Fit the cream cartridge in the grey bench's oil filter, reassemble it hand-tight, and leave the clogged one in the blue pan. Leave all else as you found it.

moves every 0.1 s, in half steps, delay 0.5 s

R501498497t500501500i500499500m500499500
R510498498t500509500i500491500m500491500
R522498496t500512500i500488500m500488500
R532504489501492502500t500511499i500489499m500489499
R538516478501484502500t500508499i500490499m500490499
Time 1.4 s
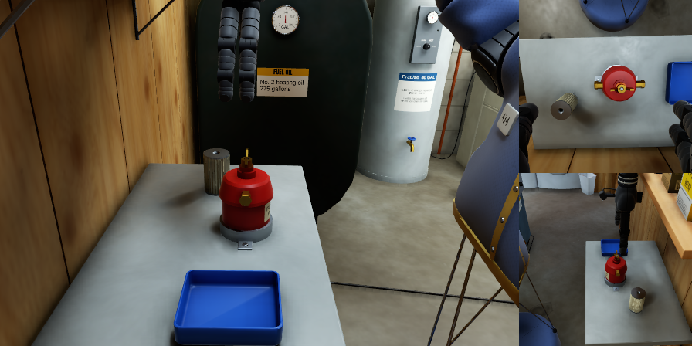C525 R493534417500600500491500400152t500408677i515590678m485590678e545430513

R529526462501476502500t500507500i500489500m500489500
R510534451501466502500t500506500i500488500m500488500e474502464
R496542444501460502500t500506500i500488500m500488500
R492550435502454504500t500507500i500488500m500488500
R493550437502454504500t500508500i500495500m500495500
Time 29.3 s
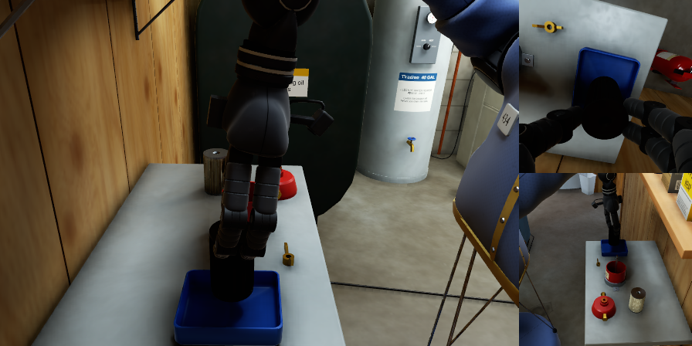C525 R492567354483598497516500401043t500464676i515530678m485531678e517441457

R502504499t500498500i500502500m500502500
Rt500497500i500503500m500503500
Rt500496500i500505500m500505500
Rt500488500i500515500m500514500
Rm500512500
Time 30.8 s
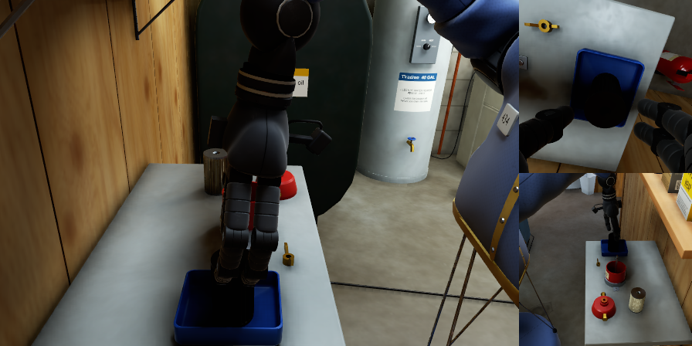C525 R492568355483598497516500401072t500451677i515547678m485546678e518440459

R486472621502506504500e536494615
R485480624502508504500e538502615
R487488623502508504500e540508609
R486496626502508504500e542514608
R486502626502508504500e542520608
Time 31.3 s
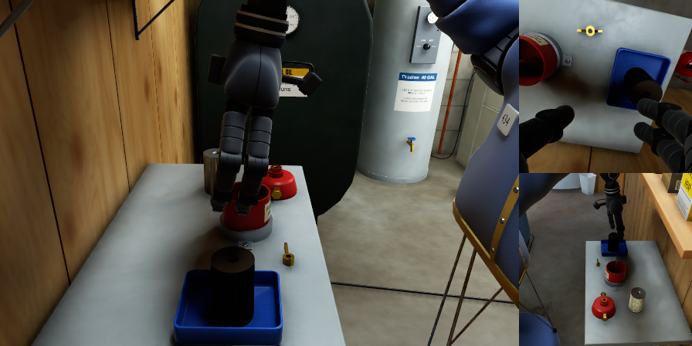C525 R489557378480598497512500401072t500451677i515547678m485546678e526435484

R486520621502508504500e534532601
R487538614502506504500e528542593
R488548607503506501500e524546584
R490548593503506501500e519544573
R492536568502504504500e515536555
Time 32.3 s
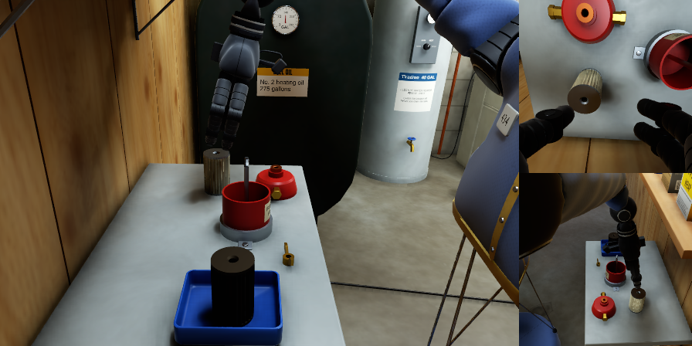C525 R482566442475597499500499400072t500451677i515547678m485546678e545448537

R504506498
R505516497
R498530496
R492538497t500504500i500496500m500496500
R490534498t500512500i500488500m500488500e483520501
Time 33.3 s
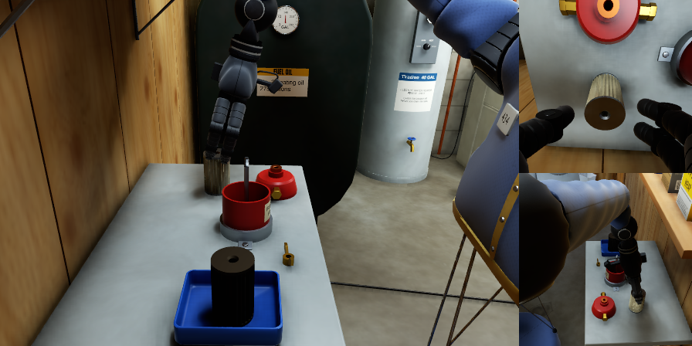C525 R480575446475597501499500400069t500453677i515545678m485544678e541454538

R503496496t500512496i500495497m500492497
R503484496i500493498m500490497
R504468494t500514496i500491498m500487497
R509448481500498500500
R516430464500496500500e519464484
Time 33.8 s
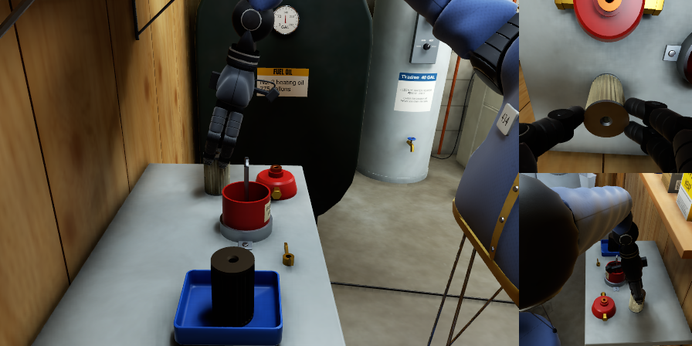C525 R479577447474597500499500400047t500464677i515532679m485534679e541454538

R524418447500494500500e520450471
R530410431500492500500e518448463
R531408424500490500500e517448457
R531412424500490500500e517450457
R531422428499490498500e514458460
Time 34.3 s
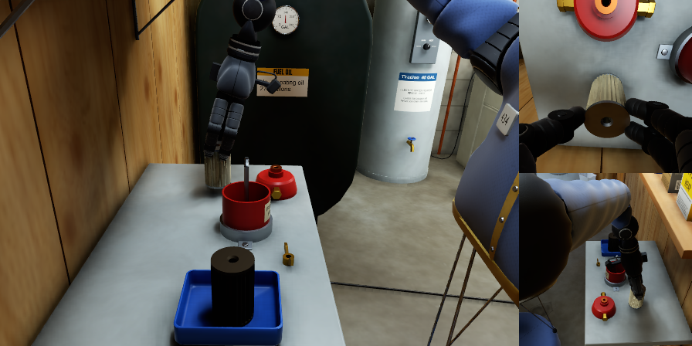C525 R481570444474597500500500400044t500466676i515532677m485534678e544449536

R530438433499490498500e508466461
R530464433500490500500e497476460
R529486434500492500500e485486458
R523496445499494498500e485494467
R515500462499496498500
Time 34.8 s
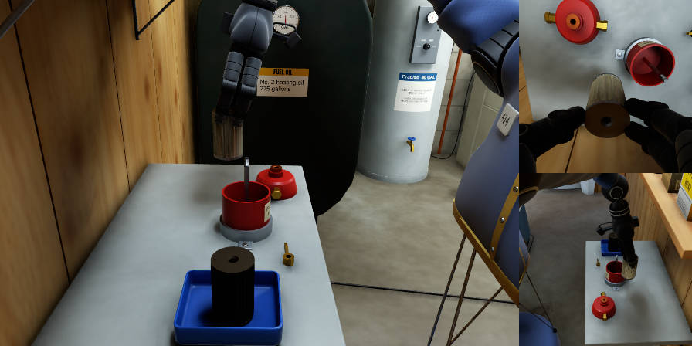C525 R488546425474596498508500400044t500466676i515532677m485534678e549433523

R509500481
hold
hold
R502508499
R504520500499498503500
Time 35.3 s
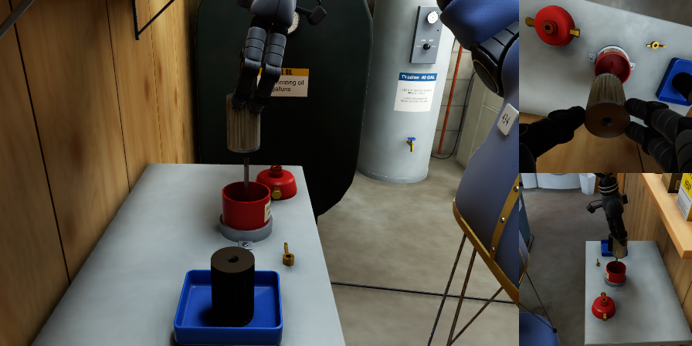C525 R495540410474597497515500401044t500466676i515532677m485534678e547428513

R502528499
R502532499500500500500
R501546497e476518496
R503564496e466526494
R504580498e455538494
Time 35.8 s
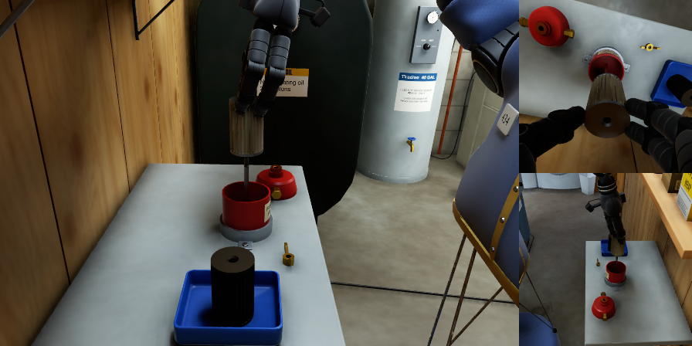C525 R495542408474597496516500401044t500466676i515532677m485534678e545430513

R502588499e450544492
R502580499e455542493
R504564498t500510498i500494499m500490498e464538495
R503540496t500503500i500498500m500497500
R503520496t500499500i500501500m500501500
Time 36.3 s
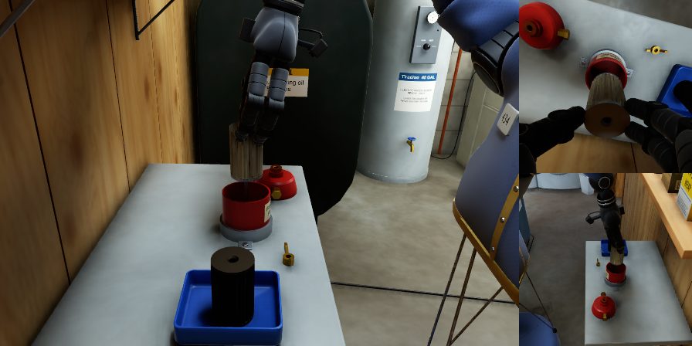C525 R495555408474596496516500401044t500466676i515532677m485534678e537436511

R502508499t500498500i500502500m500502500
R502502499t500497500i500504500m500504500
Rt500496500i500504500m500504500
Rt500489500i500512500m500510500
Rm500509500
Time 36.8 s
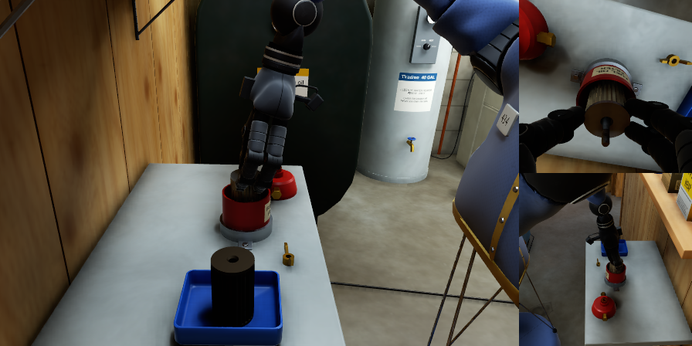C525 R495573409474597496516500401046t500465677i515532678m485534678e529443508

hold
hold
R501482497
R501462497t500496500i500505500m500504500
R503438496t500488500i500513501m500512500e532470512
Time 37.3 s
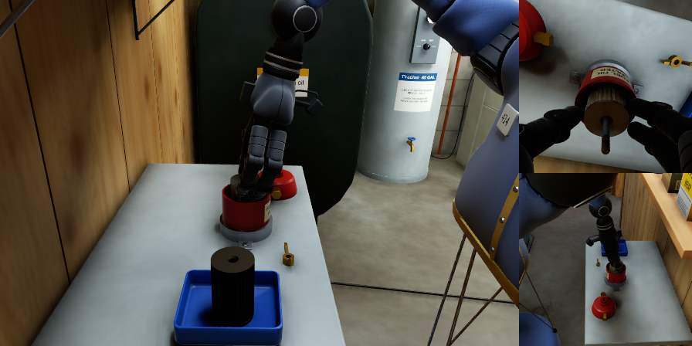C525 R495574409474596495516500401062t500457677i515540678m485541678e528444509

R504420498t500480500i500520500m500520500e543462515
R506416508502502499500t500478500i500525500m500525500e547466525
R508428523503504496500t500480500i500522500m500522500e545478534
R516456543501506493500t500486500i500515500m500515499e540494548
R523488564501510488500t500491500e533510562
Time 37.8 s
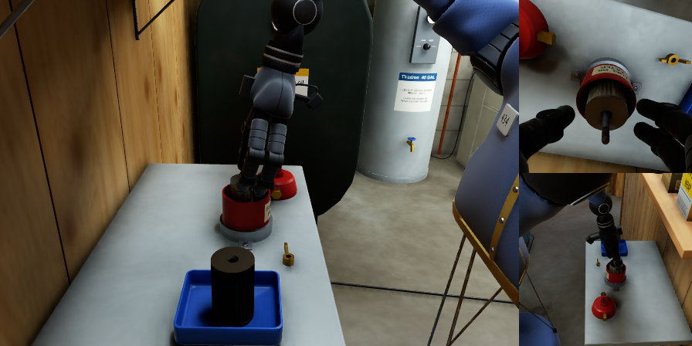C525 R495569409474596495516500401074t500450677i515548678m485548678e532440510

R531512585502512486500t500494500e531524572
R534528592503512483500e527534578
R533554590501512484500t500500499m500501500e514546573
R529576577502512486500t500501500e498554563
R524588566503510488500e488560550
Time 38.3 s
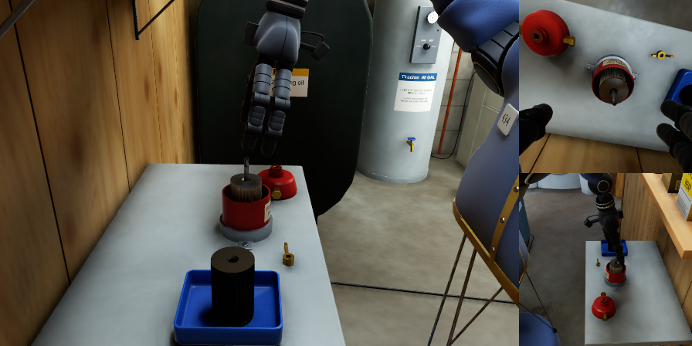C525 R498552416477597497513500401133t500422677i515578679m485577678e545435520

R521584554502508490500e486558542
R516564539502506495500
R510536522
R508516507502500499500
R504502500
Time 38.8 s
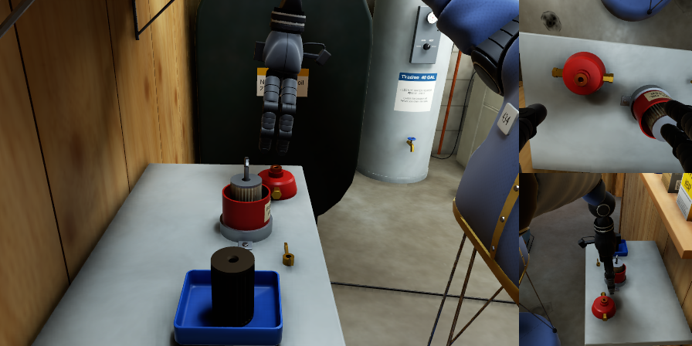C525 R507567439491600499502499400138t500419677i515579678m485580678e548447538

hold
hold
R499510498500498500500
R501526497t500504500i500497500m500495501
R501546497500498500500t500512500i500489500m500487501e477526498
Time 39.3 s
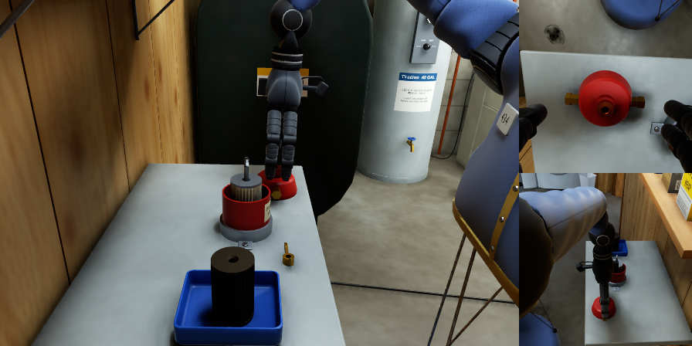C525 R510579447494600500498500400138t500419677i515579678m485580678e546454543

R502556499m500488500
R502548499t500509500i500489500m500489500
R504530498t500505500i500489500m500490500
R503512496t500497501i500499500m500499500
Rt500504502i500496501m500495501
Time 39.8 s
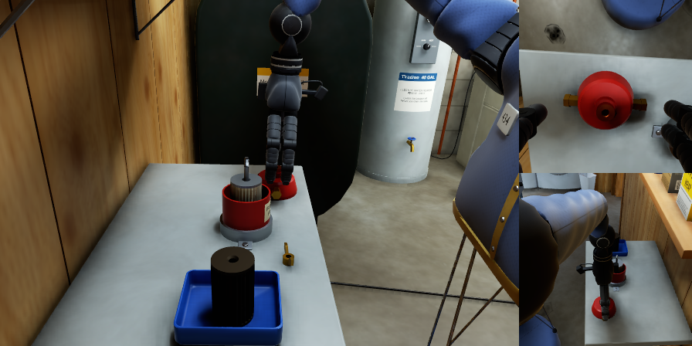C525 R510584447495600500500500400134t500421677i515577679m485578678e543457542

R503504501t500512502i500492501m500491501
Rt500514502m500489502
R502496499t500517501i500487501m500484501
R502484499i500486501m500483501
R501468497
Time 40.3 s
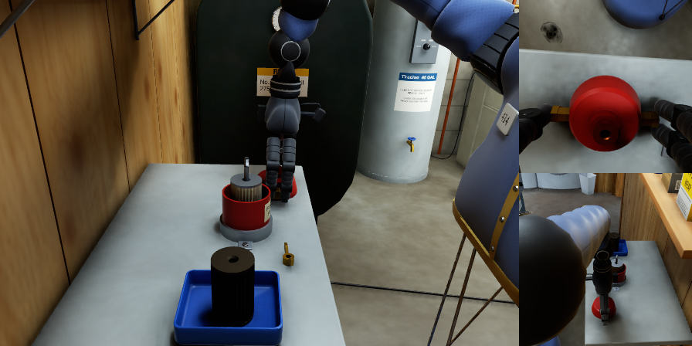C525 R510592447494600499500499400119t500426677i515568678m485568678e539462542

R499436489e526462494
R494406478e533446487
R489384463e533438476
R485382450e525438464
R477392436e511442448
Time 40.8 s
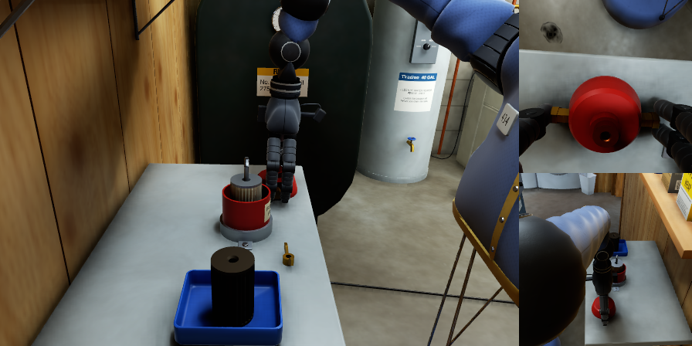C525 R510591447495600499500499400116t500428678i515567678m485568678e540460543

R474410426e495452438
R472442416e474466430
R469470411500498500500e460480424
R468492409e451490419
R471504414e452498425
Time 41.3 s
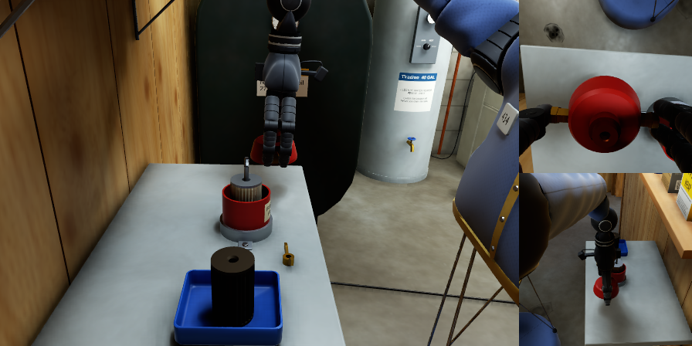C525 R507565439494600500500500400116t500428677i515566679m485568678e547443534

R479520431e453510442
R488534455e459522464
R495538480e472524487
R499532494
R502516499
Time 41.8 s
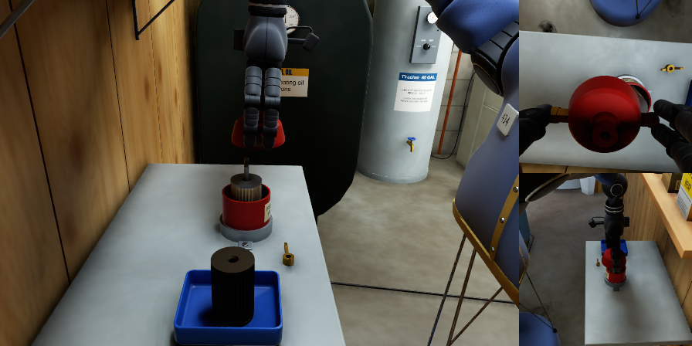C525 R498555416495600501501501400116t500428677i515566679m485568678e537437511

R502502499
hold
hold
hold
R502498499
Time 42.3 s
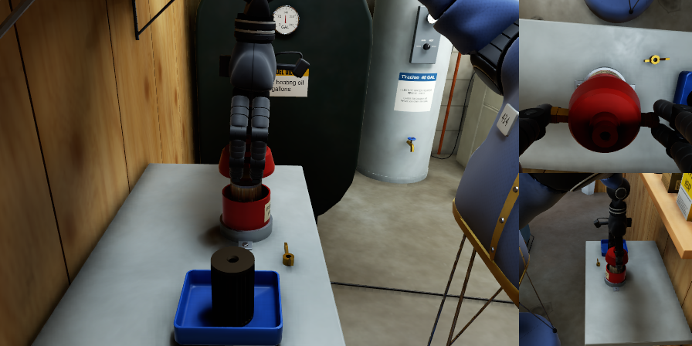C525 R495564408495600500501500400116t500428677i515566679m485568678e529441506

R504500498
R504504498
R504506498
R502508499
R502508499
R501508497
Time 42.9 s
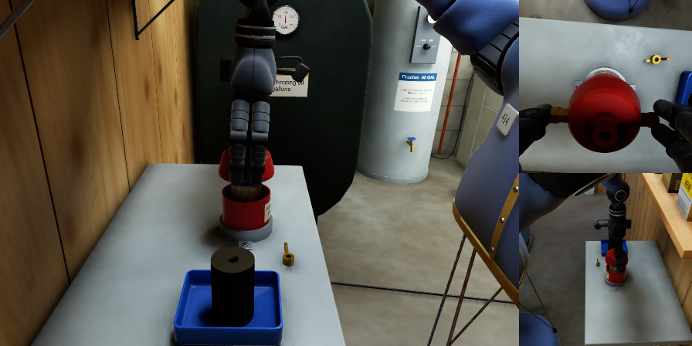C525 R495565408495600500501500400116t500428677i515566679m485568678e529441506

R503508496
R504508498
R502506499
R501506497
R501508497
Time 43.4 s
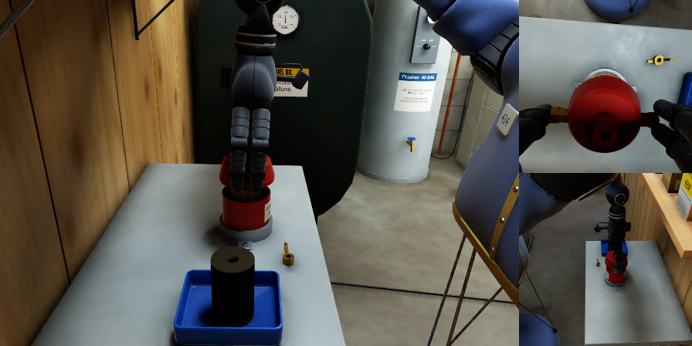C525 R495568408495600500501500400116t500428677i515566679m485567678e528443506

R502508499
R504508498
R503508496e495504498
R501508497e496504497
R501506497
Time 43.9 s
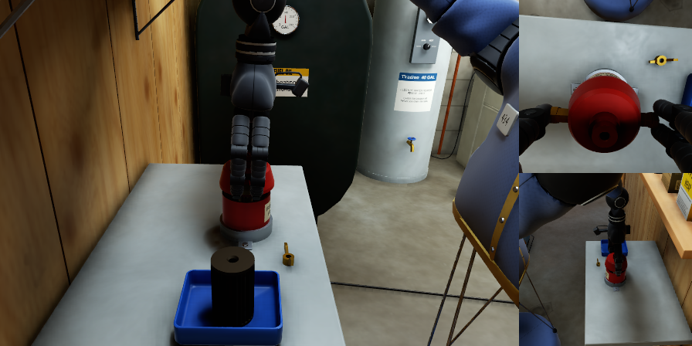C525 R495571408495600500501500400116t500428677i515566679m485567678e526445506

R504508498
R502506499
R501504497
hold
Rt500516501i500489500
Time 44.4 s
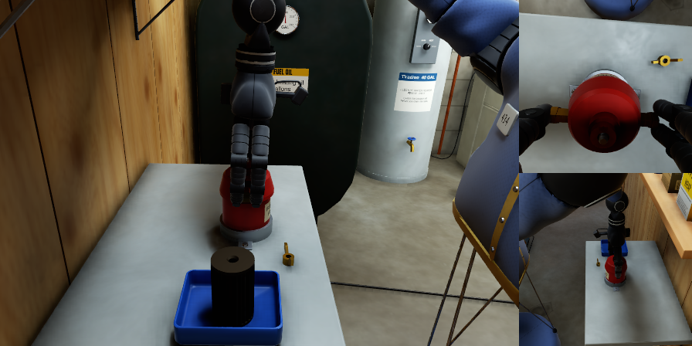C525 R495574408495600500501500400116t500428677i515566679m485567678e525446505

hold
Rt500515501m500485501
Rt500511502i500493501m500489502
Rt500501503i500499502m500497503
Rt500488502i500514502m500514502
Rt500483499i500518501m500520500
Rt500484498i500521498m500516499
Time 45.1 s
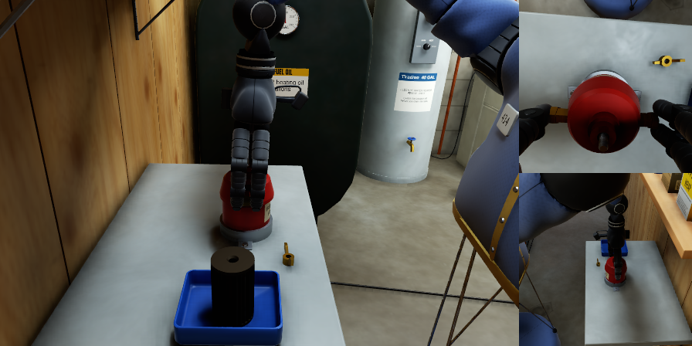C525 R495575408494600499501499400116t500427677i515565678m485567678e524447505

Rt500492498i500513498m500510498
Rt500498500m500506499
Rt500499500m500505499
Rt500502500i500498500m500499500
R501488497t500511500i500489500m500488500
R501472497i500488500
